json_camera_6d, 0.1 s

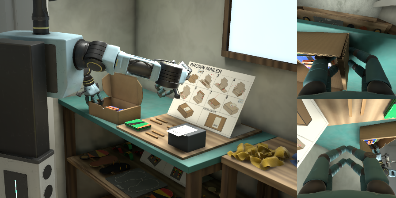R 62 -34 2082, -41 43 80, -85 14 -51, 0, tips 19 -6 131, 19 7 130, -19 6 130, -19 -7 130. L -274 45 2241, 25 90 35, -69 -8 72, 4, tips 19 10 129, 19 -10 130, -19 -10 130, -19 10 129. Base. Camera 1561, 2 -96 -28
{"right": {"position": [0.062, -0.034, 2.082], "rotation": [0.326, 0.894, -0.307, -0.851, 0.136, -0.508], "gripper": 0.000, "thumb": [0.019, -0.006, 0.131], "index": [0.019, 0.007, 0.130], "middle": [-0.019, 0.006, 0.130], "ring": [-0.019, -0.007, 0.130]}, "left": {"position": [-0.274, 0.045, 2.241], "rotation": [-0.681, 0.420, -0.600, -0.688, -0.084, 0.721], "gripper": 0.004, "thumb": [0.019, 0.010, 0.129], "index": [0.019, -0.010, 0.130], "middle": [-0.019, -0.010, 0.130], "ring": [-0.019, 0.010, 0.129]}, "base": [0.000, 0.000, 0.000]}

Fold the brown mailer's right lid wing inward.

{"right": {"position": [0.062, -0.034, 2.082], "rotation": [0.326, 0.894, -0.307, -0.851, 0.136, -0.508], "gripper": 0.000, "thumb": [0.019, -0.004, 0.130], "index": [0.019, 0.003, 0.129], "middle": [-0.019, 0.003, 0.129], "ring": [-0.019, -0.004, 0.129]}, "left": {"position": [-0.274, 0.044, 2.240], "rotation": [-0.674, 0.420, -0.607, -0.695, -0.083, 0.714], "gripper": 0.008, "thumb": [0.019, 0.013, 0.129], "index": [0.019, -0.013, 0.130], "middle": [-0.019, -0.013, 0.130], "ring": [-0.019, 0.013, 0.129]}, "base": [0.000, 0.000, 0.000]}
